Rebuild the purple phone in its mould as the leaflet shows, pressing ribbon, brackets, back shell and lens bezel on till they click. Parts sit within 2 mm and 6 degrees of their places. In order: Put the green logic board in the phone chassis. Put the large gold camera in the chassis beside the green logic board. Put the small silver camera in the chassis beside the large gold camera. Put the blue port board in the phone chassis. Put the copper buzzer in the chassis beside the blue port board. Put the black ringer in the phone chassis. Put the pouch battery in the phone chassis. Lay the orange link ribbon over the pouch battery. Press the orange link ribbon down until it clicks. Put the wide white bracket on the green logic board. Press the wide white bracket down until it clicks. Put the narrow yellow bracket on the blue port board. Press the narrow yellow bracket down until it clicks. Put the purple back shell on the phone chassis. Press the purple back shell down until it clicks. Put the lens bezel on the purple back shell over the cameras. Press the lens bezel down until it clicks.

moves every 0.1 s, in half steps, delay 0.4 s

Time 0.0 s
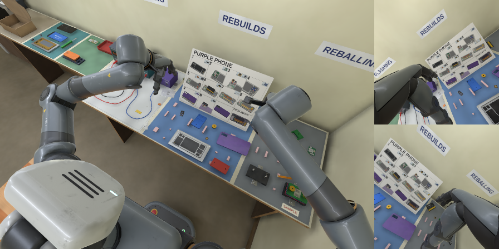C559 R569631337500600501547499588096t517487622i529606624m506607625r482607621e584606229 L480626372501600501452501412096t517513622i529394623m506393625r482393621e389626348

hold
B505500504
B517500515
B532501530
R502506514 L501506512 B544502542
B551502548
B551502546
B545502540
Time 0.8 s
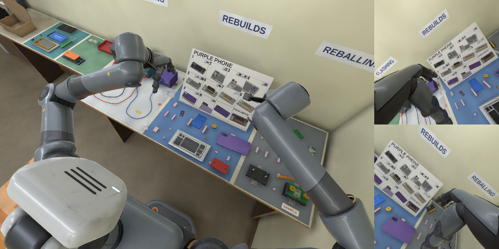C559 R568630342500600502545498589096t517487622i529606624m506607625r482607621e585606233 L478625375501600502455502411096t517513622i529394623m506393625r482393621e389626349

B534501530
B519501516
R501496489 L502496491
hold
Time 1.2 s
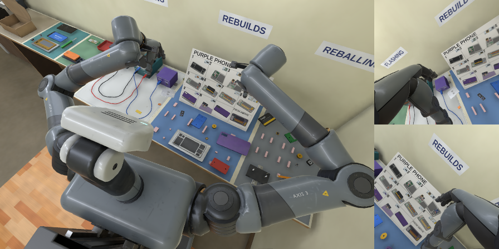C559 R561632379500600500532500595096t517487622i529606623m506607625r482607621e593606270 L467627400500600500468500405096t517513622i529394623m506393625r482393621e383626358

hold
hold
hold
hold
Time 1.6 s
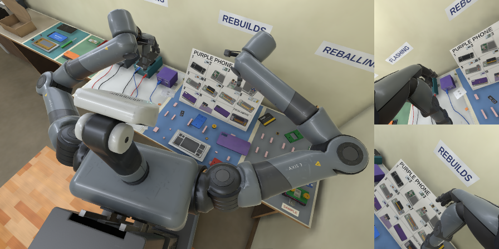C559 R558632390500600500528500596096t517487622i529606623m506607625r482607621e595606287 L463627406500600500472500404096t517513622i529394623m506393625r482393621e379626362

hold
hold
hold
hold
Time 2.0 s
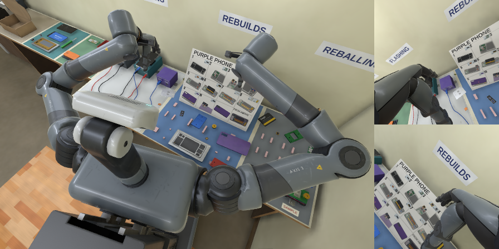C559 R558632389500600501528499596096t517487622i529606623m506607625r482607621e595606286 L463627406500600501472501404096t517513622i529394623m506393625r482393621e380626362

Rm500499500
Rm500485500r501492501
Rm500453486r503463497
Ri500499500m500444466r505437472
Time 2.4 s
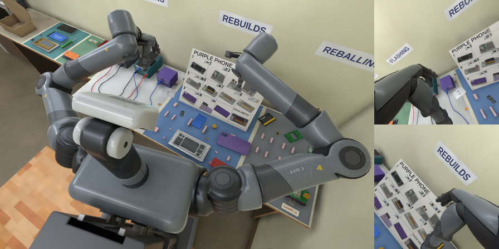C559 R558631389500600501528499596096t517487622i529606623m506607625r482607621e595606286 L463626405500600501472501404096t517513622i529394623m506393625r482393621e380626362

Rm500456454r504445451
Rm500480463r502470454
Rr500493473
hold
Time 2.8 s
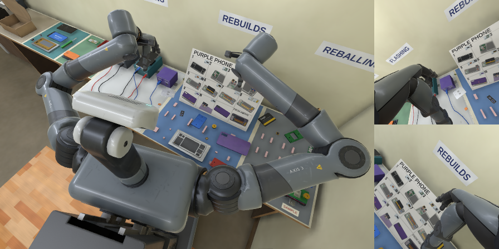C559 R558631389500600501528499596087t517487622i529606623m506576620r484584621e595606286 L463626405500600501472501404096t517513622i529394623m506393625r482393621e380626362

Rr500500494
Rt500505502i499490502 L495504503
Rt500511502i498484500 L487514507
Ri499485498 L473526515500498500500
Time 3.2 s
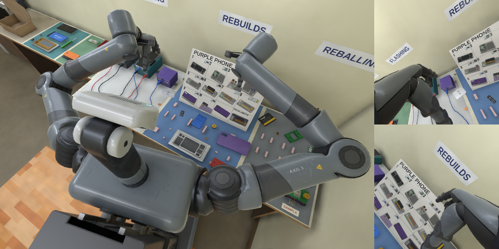C559 R558631389500600501528499596071t517487622i529605624m506544576r487540572e595606286 L463626405500600501472501404096t517513622i529394623m506393625r482393621e380626362

Rt500510500i500495499 L460540523500494500500
Rt500507498i500498499 L448554530500492500500
Rt500509501i499489499m500500498r500500499 L437564535500488500500
Rt500502500i500498499m500500499r500500499 L430570539500484500500
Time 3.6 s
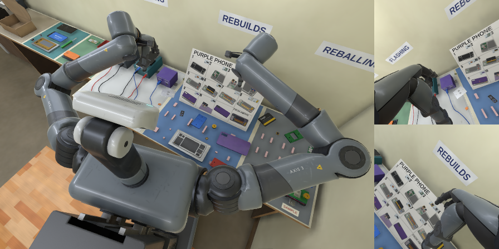C559 R558631389500600501528499596058t517494624i528592625m506544575r487540567e595606286 L462629406500600501472501404096t517513622i529394623m506393625r482393621e379627361

Rt500504499i500499500r500501500 L430572541500482500500
Rt500500497i501506500m500500501r500500501 L432574540500482500500
L434574540500480500500
L433576538500478500500
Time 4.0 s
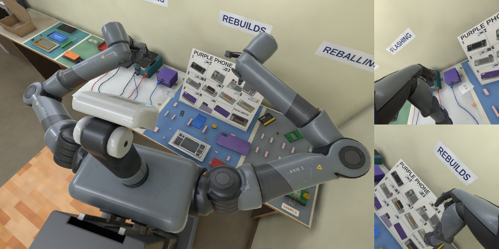C559 R558631389500600501528499596043t517504624i527583623m506544574r487540566e595606286 L449641413500600501479501402096t517513622i529394623m506393625r482393621e370630354

L433578538500478500500
L443572534501482502500
L457562526501486502500
L472550518500490500500
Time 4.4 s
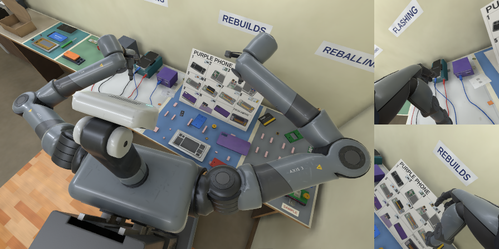C559 R558631389500600501528499596044t517505621i527588623m506544575r487540567e595606286 L434657423501600500493500400096t517513622i529394623m506393625r482393621e363634345

L484534508500492500500e496506493
L492520502
L496508501
hold
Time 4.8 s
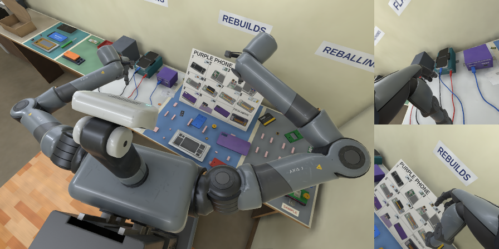C559 R558631389500600501528499596045t517505621i527588623m506544575r487540567e595606286 L423672429500600500506500400096t517513622i529394623m506393625r482393621e360638341

hold
hold
hold
R501500504502498499500
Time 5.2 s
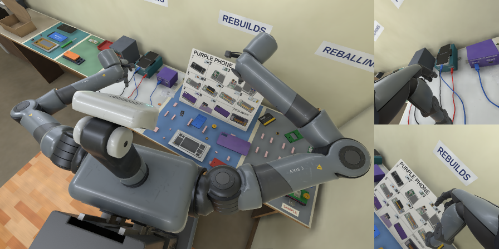C559 R558631389500600501528499596045t517505621i527588623m506544575r487540567e595606286 L421676430500600500509500400096t517513622i529394623m506393625r482393621e360639340

R502498508506494498500
R503498512508490498500
R504496514510488497500e501492487
R504496515514486496500
R505494519517482495500
R506494521519478495500e503498481
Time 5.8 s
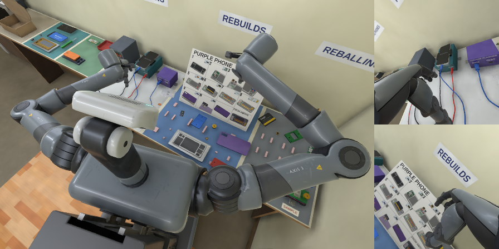C559 R558631390500600504525496597045t517505621i527588623m506544575r487540567e595607286 L421676430500600500509500400096t517513622i529394623m506393625r482393621e360639340

R506490523521476493500e503494479
R506488523524474490500e502494477
R506486521528470487500e501492473
R507484519529468486500e502492468
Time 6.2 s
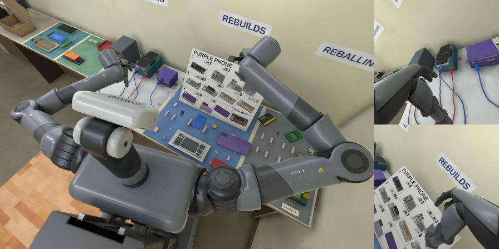C559 R559630394503599514513485598045t517505621i527588623m506544575r487540567e595606283 L421676430500600500509500400096t517513622i529394623m506393625r482393621e360639340

R508482514531468484500e501494471
R507478511534466479500e502498467
R508470506540462471500e499494465
R509464502545460459500e498492461
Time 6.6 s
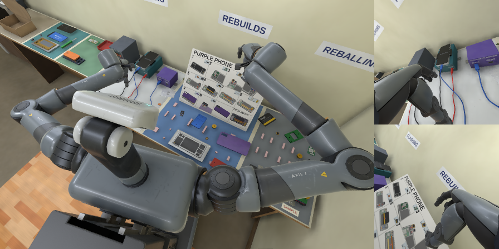C559 R561627400506594533490467594045t517505621i527588623m506544575r487540567e596605279 L421676430500600500509500400096t517513622i529394623m506393625r482393621e360639340

R508454492551458441500e496490460
R503452481551456427500
R493460473547458419500
R483476467542460417500
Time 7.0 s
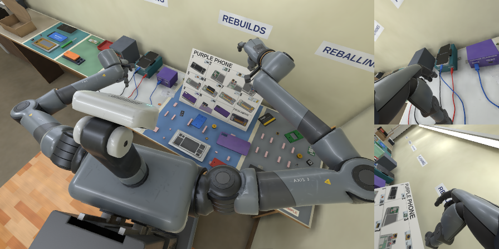C559 R563621403511579560458449575045t517505621i527588623m506544575r487540567e596603272 L421676430500600500509500400096t517513622i529394623m506393625r482393621e360638340

R475494461537458412500
R469510454533456411500
R469532446526454410500
R472552441518450411500
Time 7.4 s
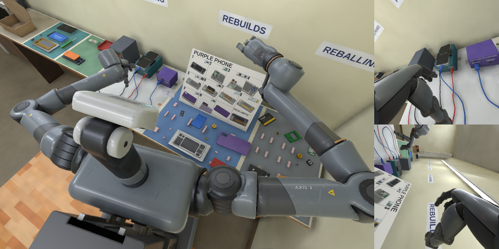C559 R563611399522541588414466538045t517505621i527588623m506544575r487540567e595602263 L421676430500600500509500400096t517513622i529394623m506393625r482393621e360639340

R477570436512450410500
R488588431506448414500
R499598424499448416500
R514606418493448419500e488496470
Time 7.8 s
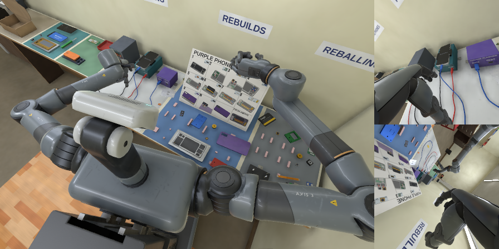C559 R556614389506508599404526504045t517505621i527588623m506544575r487540567e593600255 L421676430500600500509500400096t517513622i529394623m506393625r482393621e360639340

R529610414486448423500
R543606410479450427500
R556602407474454430500
R564592405471458437500e488496476
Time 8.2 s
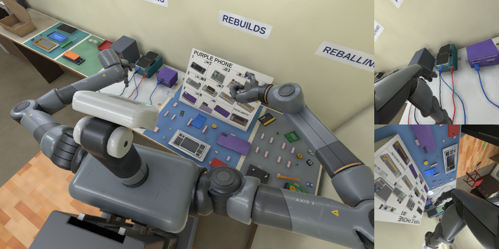C559 R553633373473511596444579475045t517505621i527588623m506544575r487540567e590598248 L421676430500600500509500400096t517513622i529394623m506393625r482393621e360639340

R572580403468460442500
R576568404466464447500
R579556407465470451500e488494485
R576544412464474458500e490498486
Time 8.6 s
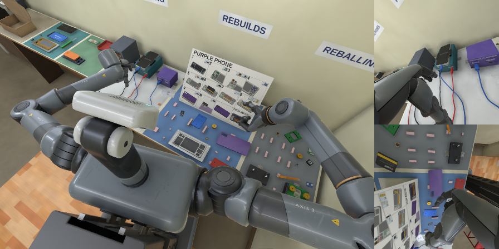C559 R563657352455544578504588452045t517505621i527588623m506544575r487540567e586596242 L421676430500600500509500400096t517513622i529394623m506393625r482393621e360639340

R571532415465478462500e491498488
R567522423467480467500e491496490
R560514431470484473500e492496492
R552508439473488476500e492496494
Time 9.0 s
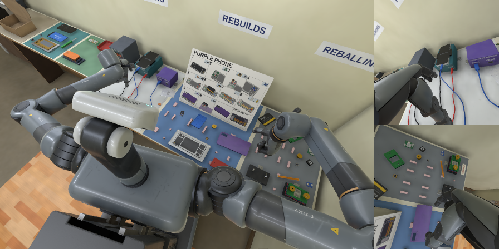C559 R580673330462577551548564440045t517505621i527588623m506544575r487540567e583595236 L421676430500600500509500400096t517513622i529394623m506393625r482393621e360639340

R543502452476490479500e497498495
R534500462481494484500e497500497
R525498471486496487500e497498497
R517500479490496492500e498498499
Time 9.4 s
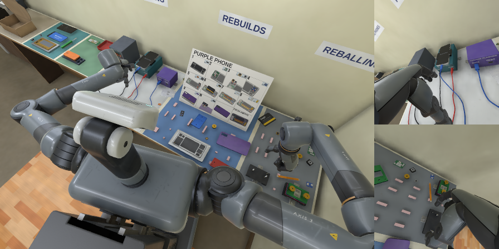C559 R595678312476593526569535436045t517505621i527588623m506544575r487540567e580594233 L421676430500600500509500400096t517513622i529394623m506393625r482393621e360639340

R508500490
R503500497498500499500
hold
hold
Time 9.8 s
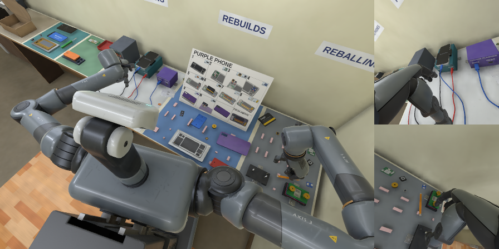C559 R602678304486598513575519436045t517505621i527588623m506544575r487540567e579593232 L421675430500600500509500400096t517513622i529394623m506393625r482393621e360639340

hold
R508502508
R521506515
R536510526
